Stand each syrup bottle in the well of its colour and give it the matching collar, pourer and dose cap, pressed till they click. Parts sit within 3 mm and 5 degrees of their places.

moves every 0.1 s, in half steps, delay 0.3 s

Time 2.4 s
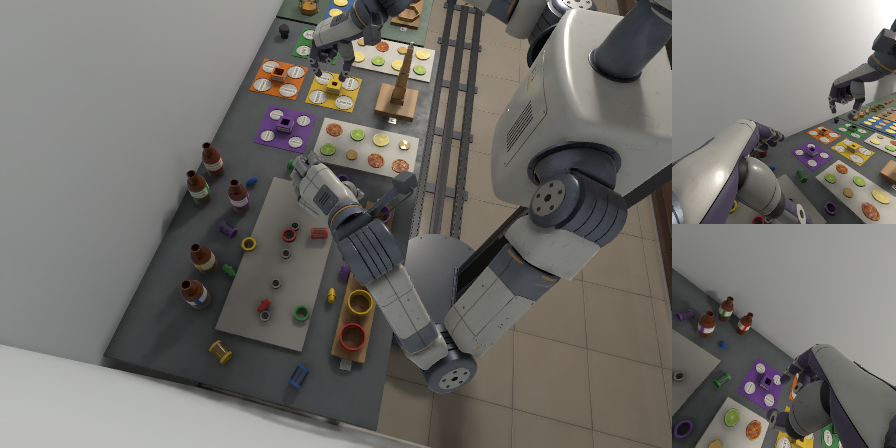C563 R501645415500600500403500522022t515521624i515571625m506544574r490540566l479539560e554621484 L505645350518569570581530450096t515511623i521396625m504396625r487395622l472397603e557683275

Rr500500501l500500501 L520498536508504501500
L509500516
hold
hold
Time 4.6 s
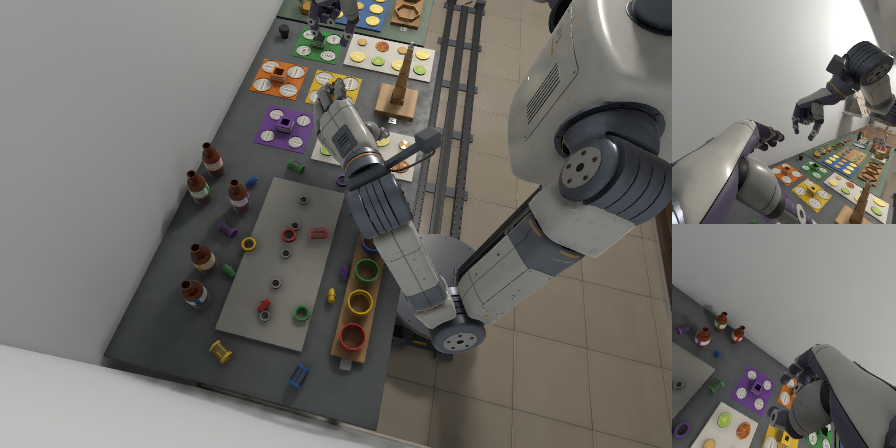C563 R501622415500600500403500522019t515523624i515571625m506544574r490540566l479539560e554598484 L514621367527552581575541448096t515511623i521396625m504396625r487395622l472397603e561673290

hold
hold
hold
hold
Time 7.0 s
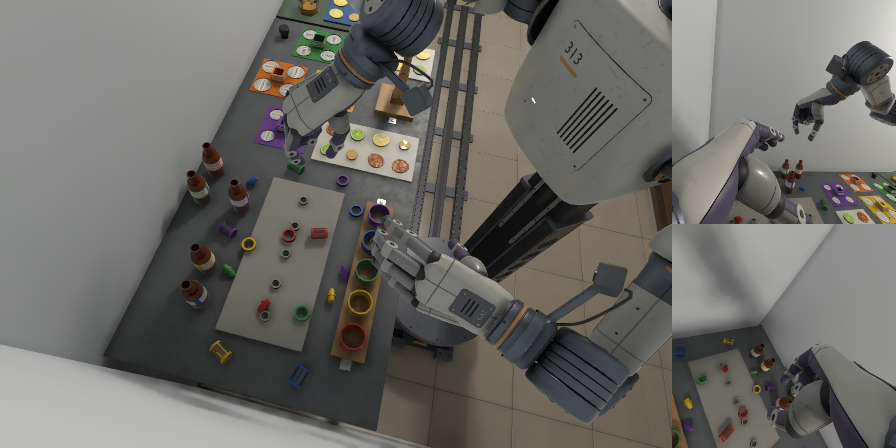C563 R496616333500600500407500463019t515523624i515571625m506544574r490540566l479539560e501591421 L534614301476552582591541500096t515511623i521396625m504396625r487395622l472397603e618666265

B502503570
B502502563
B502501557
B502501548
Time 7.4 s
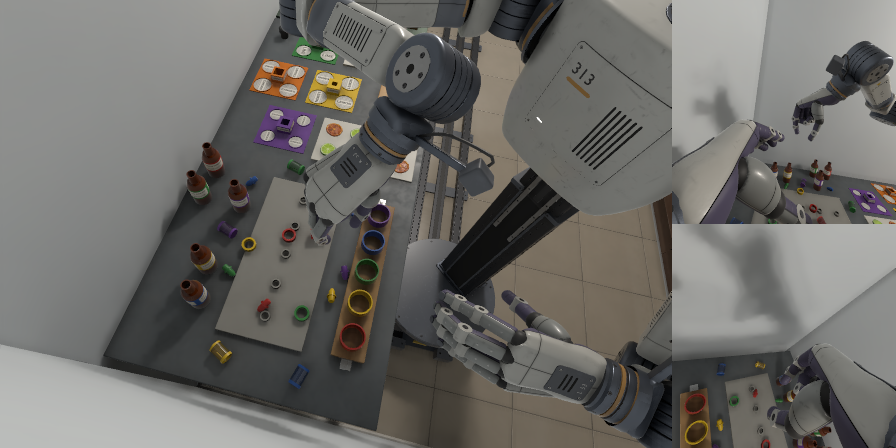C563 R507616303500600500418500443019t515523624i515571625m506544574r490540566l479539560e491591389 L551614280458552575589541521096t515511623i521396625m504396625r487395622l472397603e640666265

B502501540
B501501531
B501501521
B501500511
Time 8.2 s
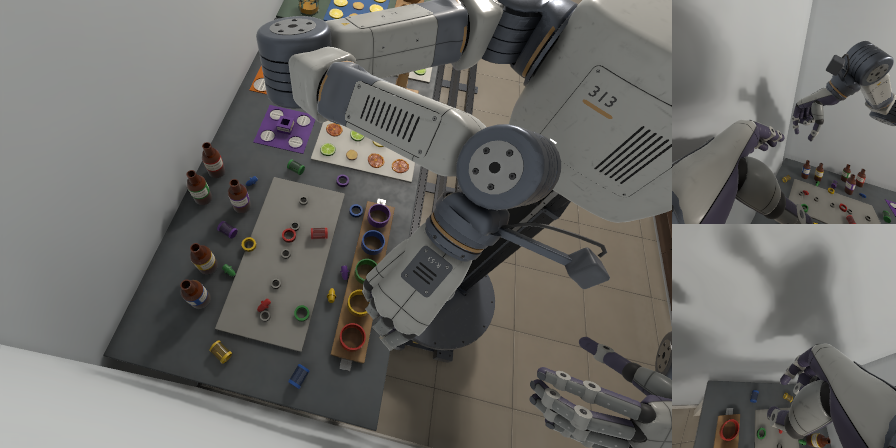C563 R524616276500600500433500425020t515523624i515571625m506544574r490540566l479539560e488591357 L573614265442552563581542541096t515511623i521396625m504396625r487395622l472397603e662666270

R509504498498502491500
R510510497496506483500
R510516499493508474500
R516520500492512462500e493528522
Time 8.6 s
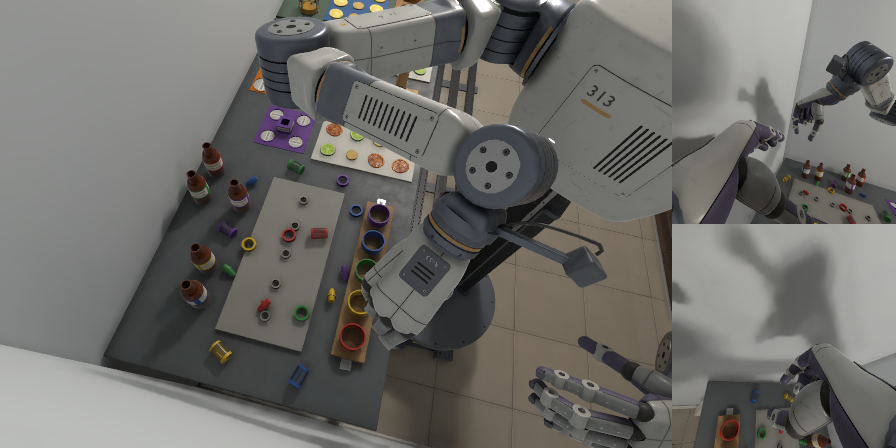C563 R524616277501600500433500425020t515523624i515571625m506544574r490540566l479539560e489591357 L572614265442552563581541541096t515511623i521396625m504396625r487395622l472397603e663666270

R523518499490516451500e494528526 L498500501
R529518497489520441500e493538532
R531514497490524433500e494544536
R530508498490530424500e495552544
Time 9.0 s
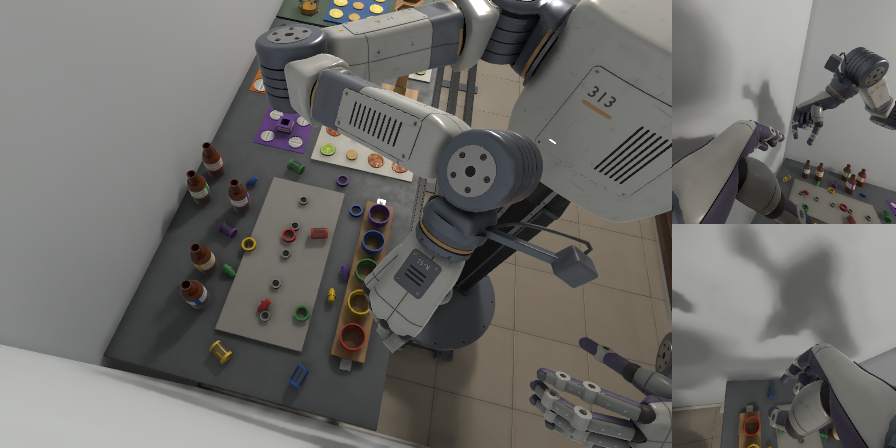C563 R527619276518598495430509429020t515523624i515571625m506544574r490540566l479539560e488596359 L572614265442552563581541541096t515511623i521396625m504396625r487395622l472397603e662666270

R524496498491536416500e498556549
R516486500492542407500e500558558
R507474502495548399500e503558566
R493464504500550392500e507556570
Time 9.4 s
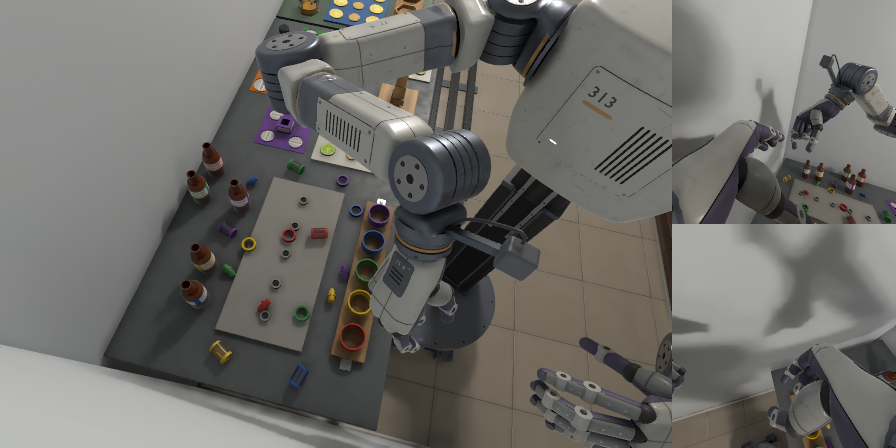C563 R535621275558579482430538440020t515523624i515571625m506544574r490540566l479539560e486604366 L572614264442552563581541541096t515511623i521396625m504396625r487395622l472397603e662666270

R474456507503552387500
R451450510506554384500
R429446516509554379500
R410448524510552376500
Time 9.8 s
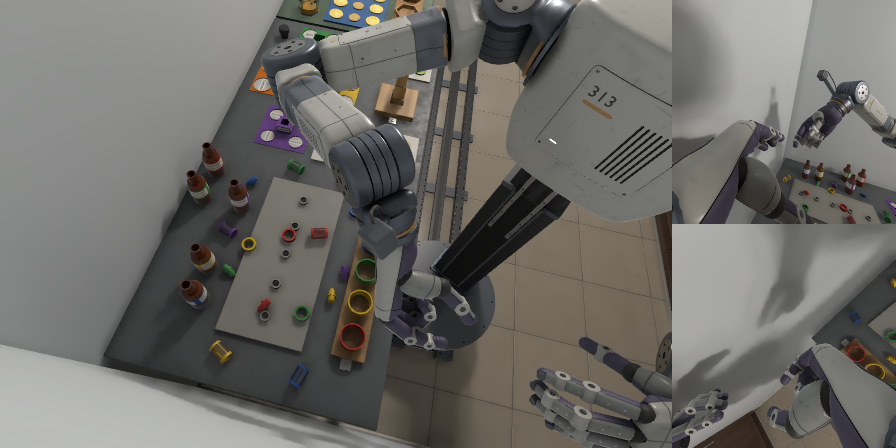C563 R538614274586526456455579458020t515523624i515571625m506544574r490540566l479539560e487616379 L572614265442552563581541541096t515511623i521396625m504396625r487395622l472397603e663666270

R393454531510550373500
R378464542511548372500e530530585
R366474549508544372500
R362484560505542374500
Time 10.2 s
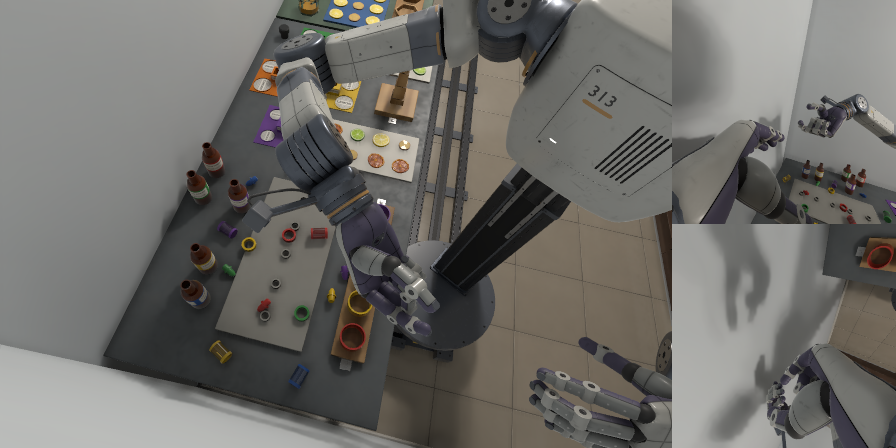C563 R524602276558466426518594470020t515523624i515571625m506544574r490540566l479539560e490625396 L572614265442552563581541541096t515511623i521396625m504396625r487395622l472397603e663666270

R361492569502540377500
R371500574501536381500
R381508576497532386500
R395512577493528393500
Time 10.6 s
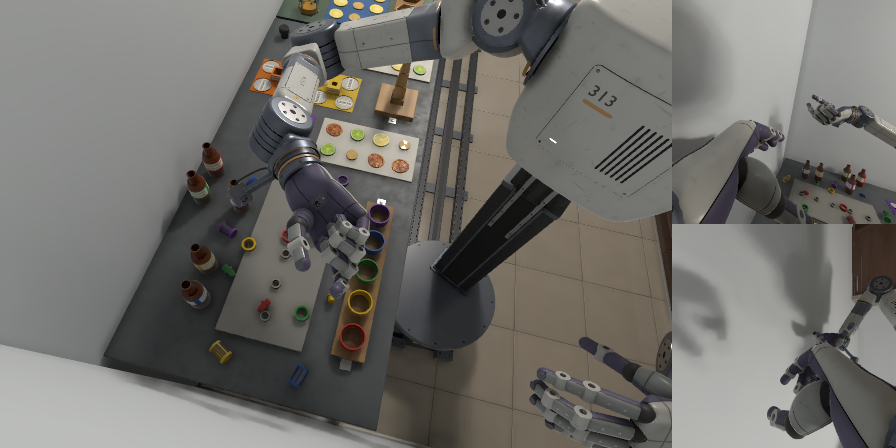C563 R495595285489450414576551460020t515523624i515571625m506544574r490540566l479539560e496629413 L572614265442552563581541541096t515511623i521396625m504396625r487395622l472397603e663666270

R409512575489524401500
R422512572487522408500
R437512567487520414500
R447514561485518418500
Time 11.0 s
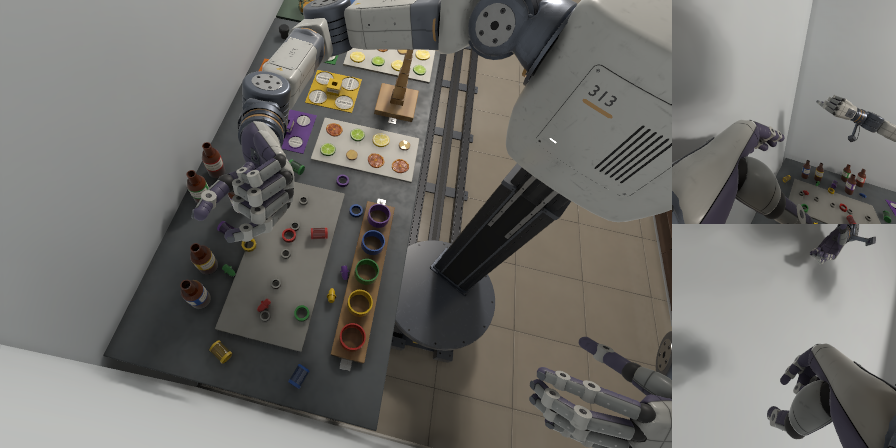C563 R468597300439481423580484442020t515523624i515571625m506544574r490540566l479539560e501626428 L572614265442552563581541541096t515511623i521396625m504396625r487395622l472397603e663666270

R457514555485518424500
R465514548486516428500
R473514542485514431500
R479514534488512437500
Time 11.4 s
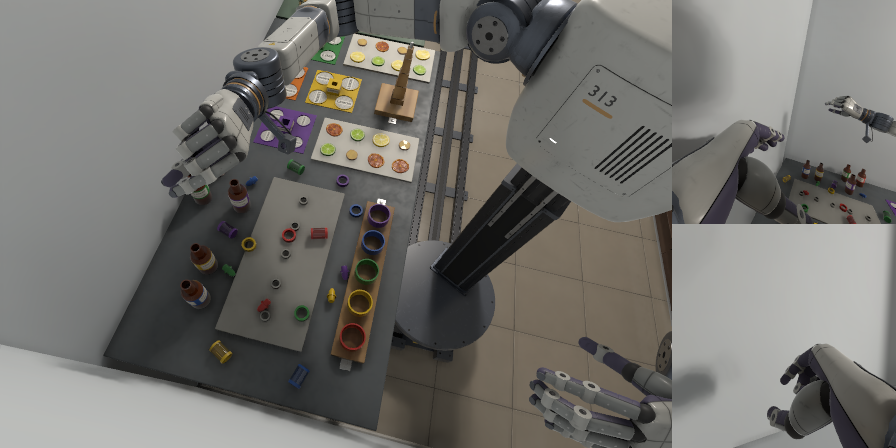C563 R453601314429519432545438436020t515523624i515571625m506544574r490540566l479539560e506621437 L572614265442552563581541541096t515511623i521396625m504396625r487395622l472397603e663666270

R485514529487512442500
R490512522490512448500
R494512518491510452500
R498510513492508457500
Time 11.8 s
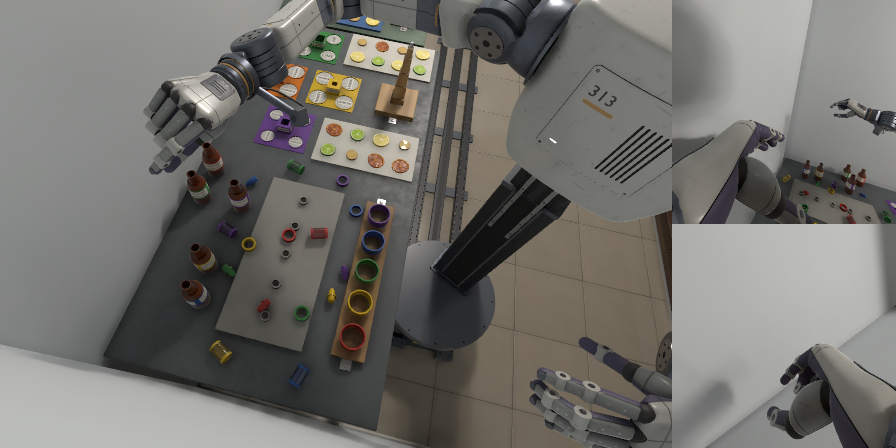C563 R447605323439546436503420440020t515523624i515571625m506544574r490540566l479539560e508615443 L572614265442552563581541541096t515511623i521396625m504396625r487395622l472397603e663666270

R501510510493508464500
R501508507494506468500
R502508506495504475500
R503506503497504481500
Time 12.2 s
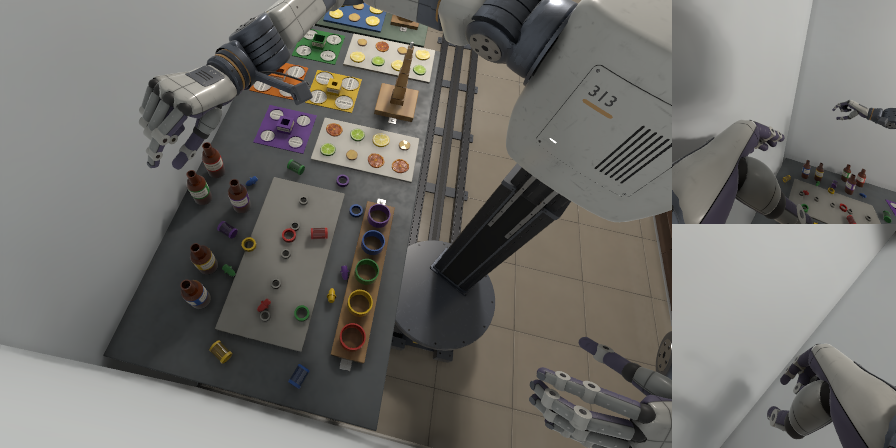C563 R446609327453561436471421446020t515523624i515571625m506544574r490540566l479539560e509610446 L572614265442552563581541541096t515511623i521396625m504396625r487395622l472397603e663666270

R501504502497504487500e498490501
R500502500499502493500
R500502500500500497500
hold
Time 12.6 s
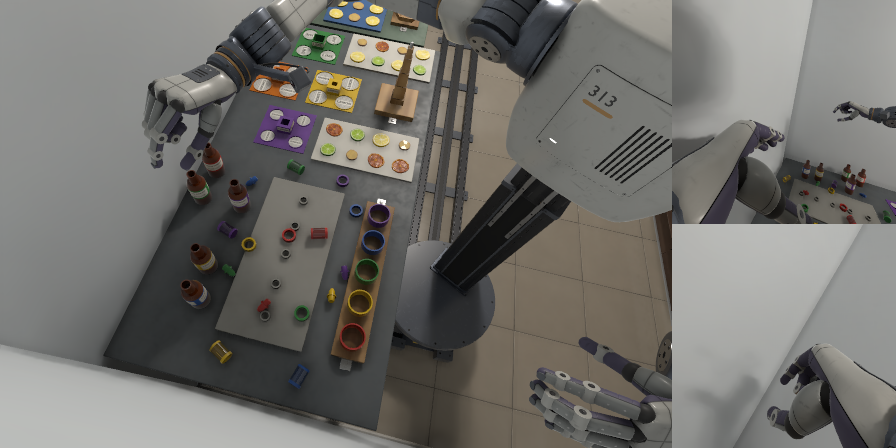C563 R447610328463566435454426450020t515523624i515571625m506544574r490540566l479539560e509609446 L572614265442552563581541541096t515511623i521396625m504396625r487395622l472397603e663666270

hold
R500526521500506497500
R498556544501514492500
R498582565502528480500
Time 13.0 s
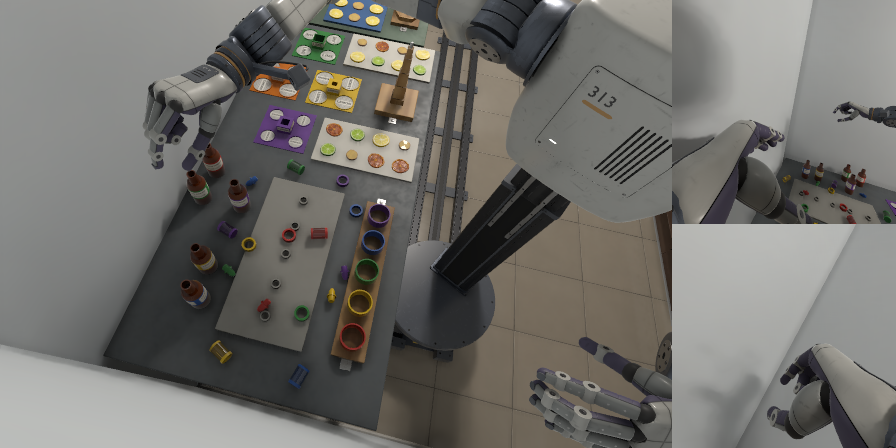C563 R447611328465567435451428451020t515523624i515571625m506544574r490540566l479539560e509607447 L572614265442552563581541541096t515511623i521396625m504396625r487395622l472397603e662666270

R496590575501540467500
R495594580501542455500
R494592582500538448500
R491594584495528441500
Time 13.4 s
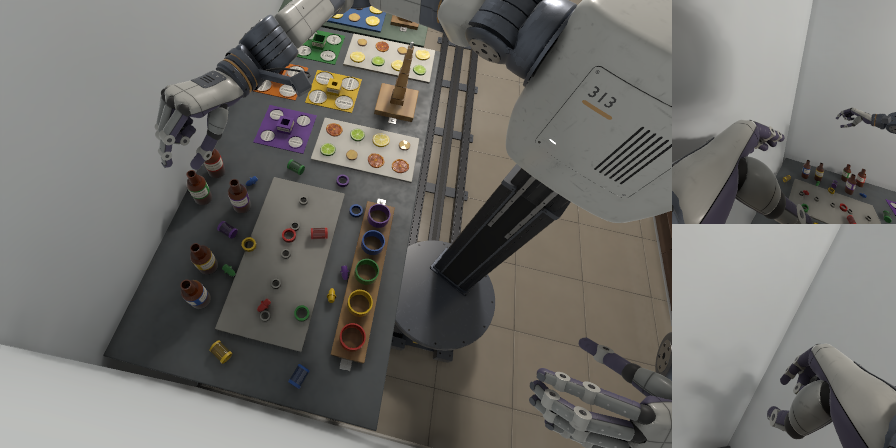C563 R447620336463570439442431456020t515523624i515571625m506544574r490540566l479539560e515616449 L572614265442552563581541541096t515511623i521396625m504396625r487395622l472397603e662666270

R489596583488516439500
R488598576479504442500
R488598569473496447500e520500512
R487600561468492454500e528562484
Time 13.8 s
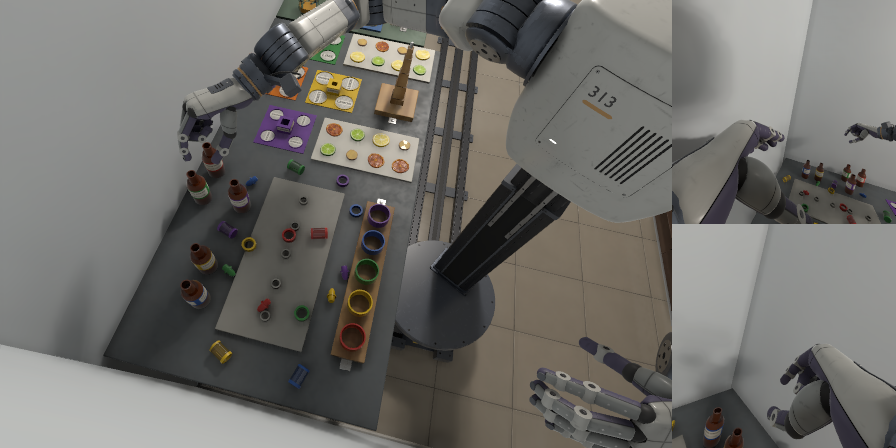C563 R446640353475581447413457476020t515523624i515571625m506544574r490540566l479539560e525626453 L572614264442552563581541541096t515511623i521396625m504396625r487395622l472397603e662666270

R490604553461486460500e532614451
R494604542456484470500
R496604538458484478500
R498590528471490488500
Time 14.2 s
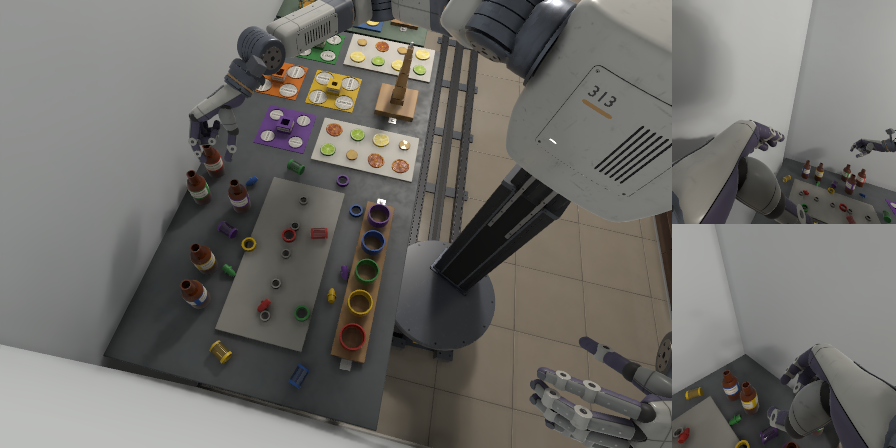C563 R444660368506575434403489480020t515523624i515571625m506544574r490540566l479539560e531628455 L572614265442552563581541541096t515511623i521396625m504396625r487395622l472397603e662666270

R502568511485494495500
R503544500
R502520499
hold
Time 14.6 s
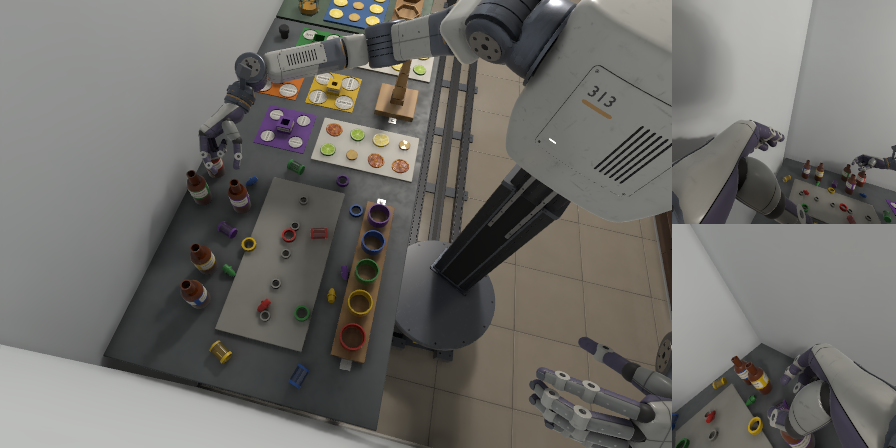C563 R444679375525552418404500471020t515523624i515571625m506544574r490540566l479539560e534648441 L572614265442552563581541541096t515511623i521396625m504396625r487395622l472397603e662666270

hold
hold
hold
hold
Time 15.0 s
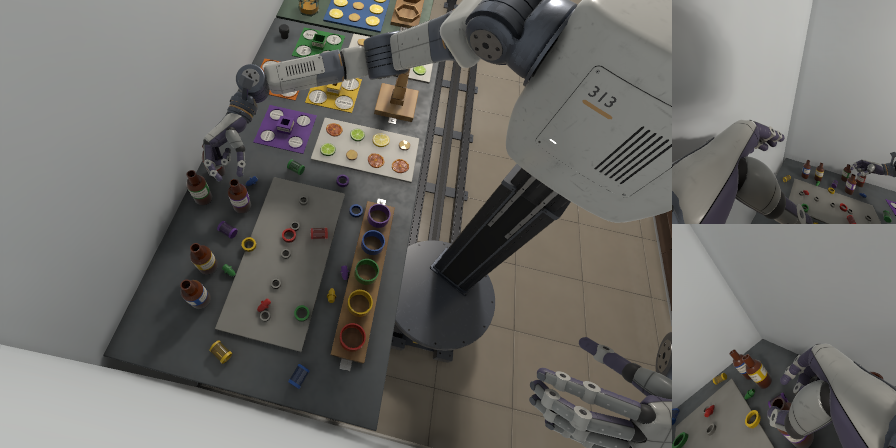C563 R444685375526550417405500470020t515523624i515571625m506544574r490540566l479539560e534651438 L572614265442552563581541541096t515511623i521396625m504396625r487395622l472397603e663666270

R506516495
R512534490t500505500i500497500
R512542487
R505532488t500505500i500497500
R502518493t500504500i500497500
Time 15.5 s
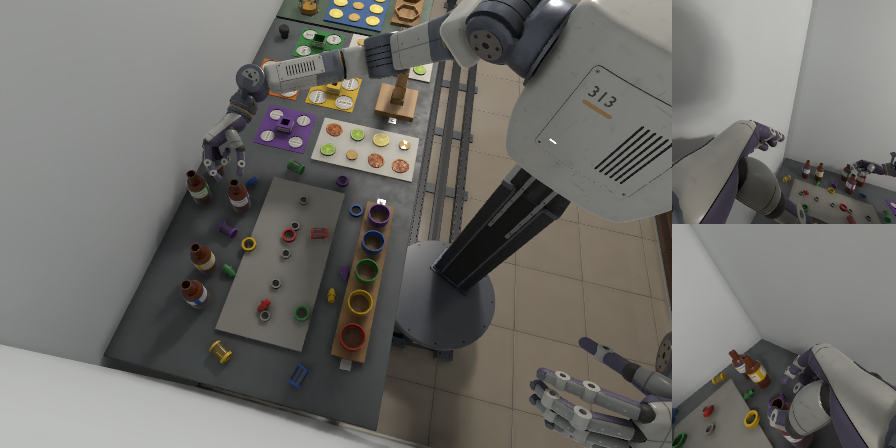C563 R444686375526550417404500470020t515523624i515571625m506544574r490540566l479539560e534652438 L572614265442552563581541541096t515511623i521396625m504396625r487395622l472397603e662666270

Rt500501500i500497500
Rt500498500i500497500
Ri500496500
hold
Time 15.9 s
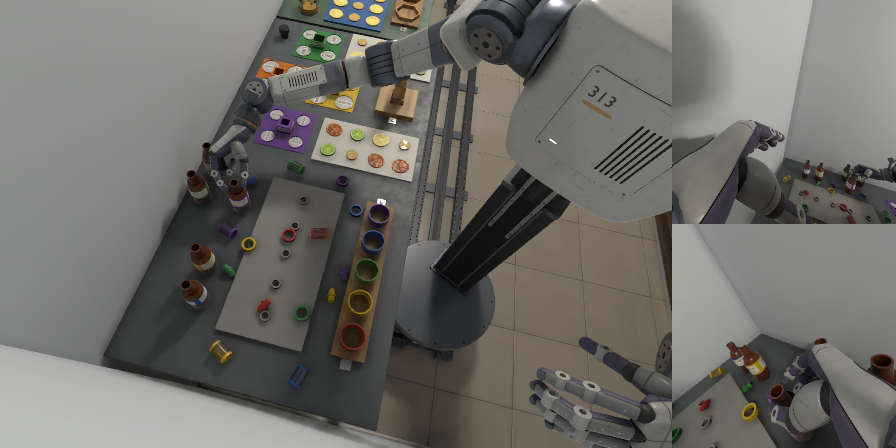C563 R446693372526550417404500470013t515528624i515568625m506544574r490540566l479539560e535655435 L572614265442552563581541541096t515511623i521396625m504396625r487395622l472397603e662666270

Ri500496500
Ri500496500
Ri500496500
Ri500496500
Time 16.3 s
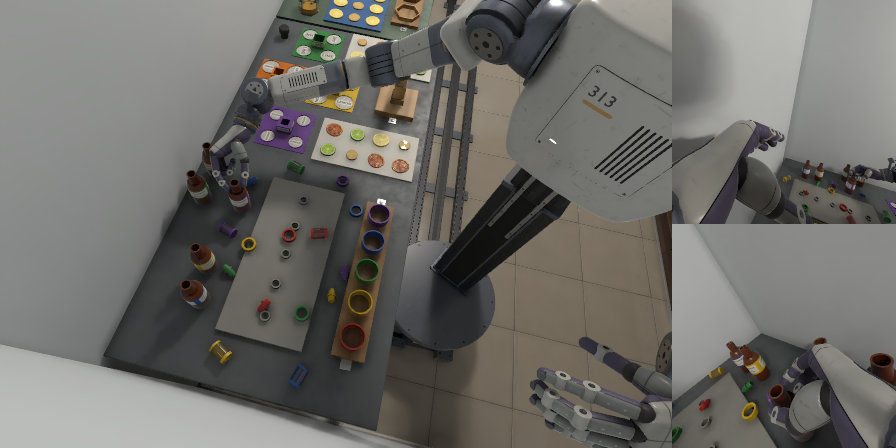C563 R446693372526550417404500470013t515526624i516564625m506544574r490540566l479539560e535655435 L572614265442552563581541541096t515511623i521396625m504396625r487395622l472397603e662666270

R500502500t500505499i500497499
Rt500510498i501493497m500500497r500500497l500501498
Rt501514497i502489496l501500497
Rt501512497m500500497r500500497l501500497
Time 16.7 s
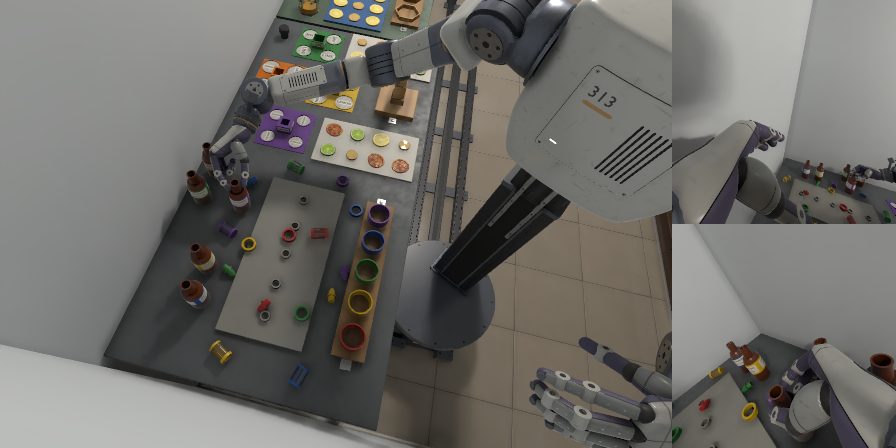C563 R446693372526550417404500470011t515526624i516560626m506544574r490540566l479539560e535655435 L572614265442552563581541541096t515511623i521396625m504396625r487395622l472397603e662666270

Rt501512497i502488496m500500497r500500497l501501498
Rm500500497r500500497l501500498
Rm500500497r500500497l500500498
R500496500m500500497r500500497l500500498
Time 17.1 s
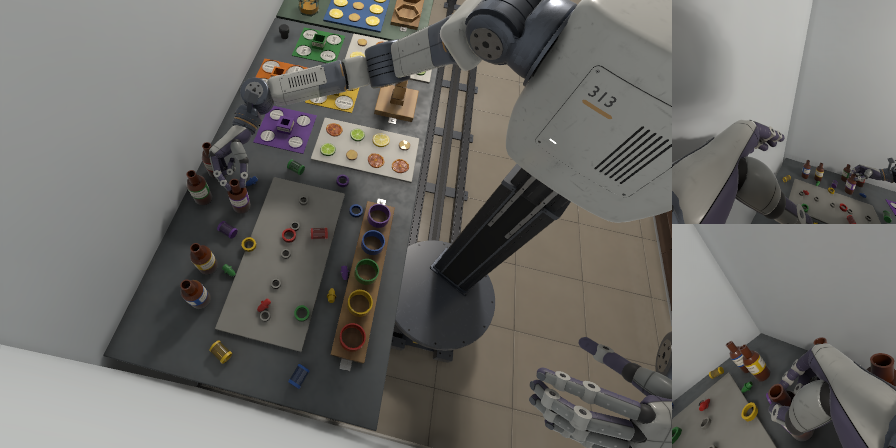C563 R446693372526550417404500470009t515529624i516560625m506544571r490540563l479539557e535655435 L572614265442552563581541541096t515511623i521396625m504396625r487395622l472397603e662666270

R503474500
R507450499498498501500m500500497r500501497l500501498
R520440499498496501500
R539450496500492500500m500500497l500501498e520478536
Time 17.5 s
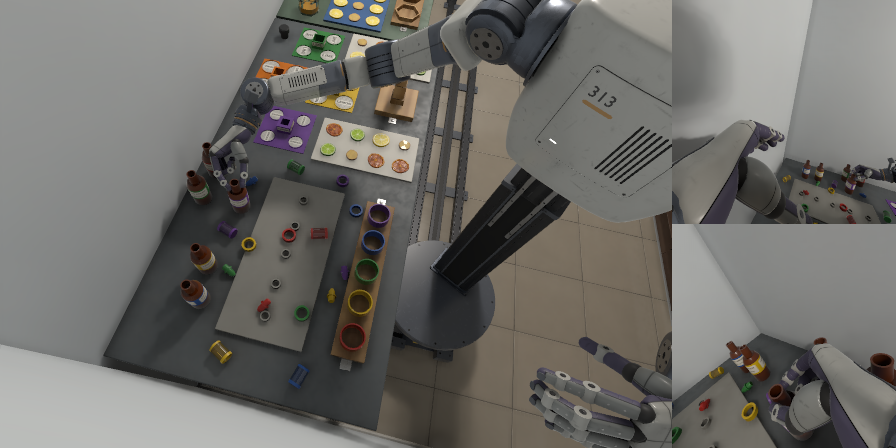C563 R446693372526550417404500470009t515529624i516560625m506544568r491540560l479540554e535655435 L572614265442552563581541541096t515511623i521396625m504396625r487395622l472397603e662666270

R566458491500482500500m500501498r499501499e527478538
R587464488500470500500
R607468487500462500500
R616472485500458500500m500500499r500502499l500501499
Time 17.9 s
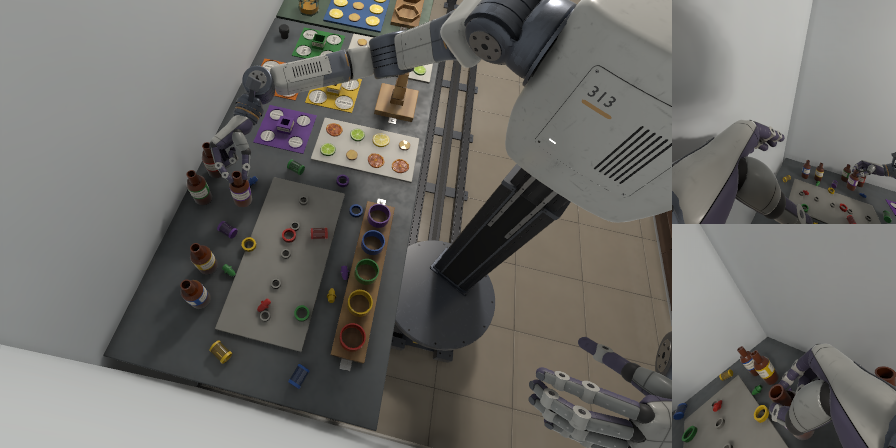C563 R450683372528550418405500468009t515529624i516560625m506544565r491541557l479541552e538651441 L572614265442552563581541541096t515511623i521396625m504396625r487395622l472397603e662666270

R622476482498456501500
R622482482498456501500
R622488482499456498500e529486522
R622492482499456498500e524484522
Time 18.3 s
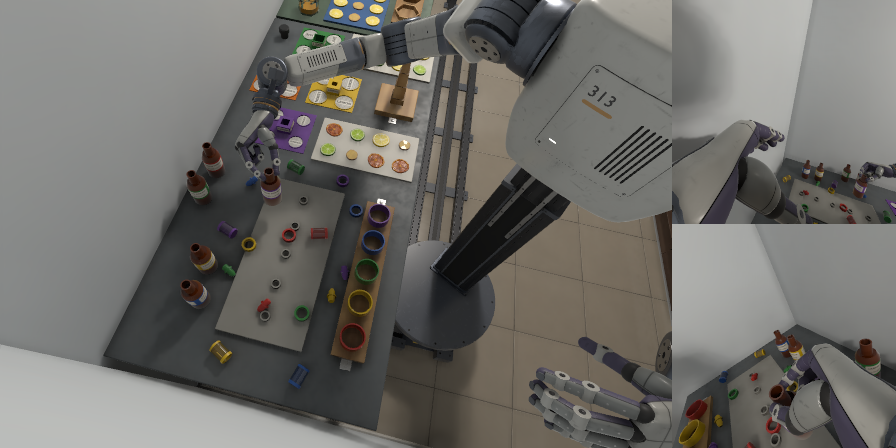C563 R471677370546551427415500447009t515529624i516560625m506545563r490542556l478541551e545648447 L572614265442552563581541541096t515511623i521396625m504396625r487395622l472397603e663666270

R625496483500456500500
R623500481500456500500
R622508482500458500500
R616514482500460500500
